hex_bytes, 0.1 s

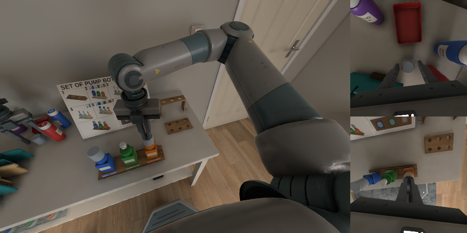R -110 392 259, 0 100 0, 100 0 5, 10. L -740 546 340, 0 100 0, 73 0 68, 66. Base. Camera 1383, 1 74 67, 100 -1 0

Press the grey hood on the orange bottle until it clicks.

7FF7FD82C800800800EC08008008008008008007C4800800800
